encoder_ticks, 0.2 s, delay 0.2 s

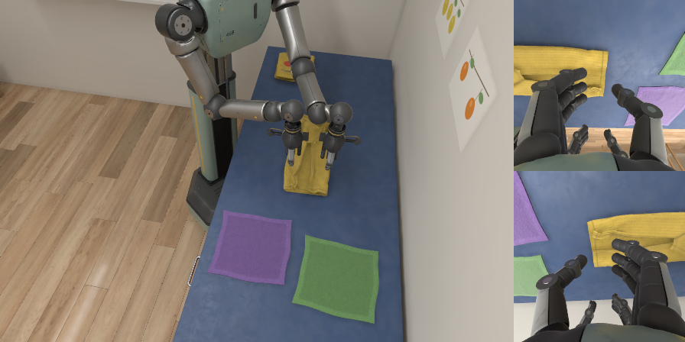R joints 15 -8 -18 101 -2 -114 -110, 516 -60 960, 4 5 -100, -66 75 1, 37, tips 0 -28 145, 23 27 147, 0 27 147, -23 27 147. L joints 42 -9 -34 62 63 -110 101, 618 32 961, 0 -5 -100, 65 -76 4, 37, tips 0 28 145, 23 -27 147, 0 -27 147, -23 -27 147. Torso joints 868. Base. Camera 1202 -803 2071, -49 41 -77, 63 77 0
2216,1960,1841,3193,2027,754,797,37,0,-28,145,23,27,147,0,27,147,-23,27,147,2520,1941,1662,2749,2764,793,3201,37,0,28,145,23,-27,147,0,-27,147,-23,-27,147,868,0,0,2048

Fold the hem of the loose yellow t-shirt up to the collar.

2219,1960,1840,3194,2029,749,796,37,0,-28,145,23,26,147,0,26,147,-23,27,147,2528,1942,1654,2744,2779,784,3191,37,0,28,145,23,-26,147,0,-26,147,-23,-26,147,839,0,0,2048
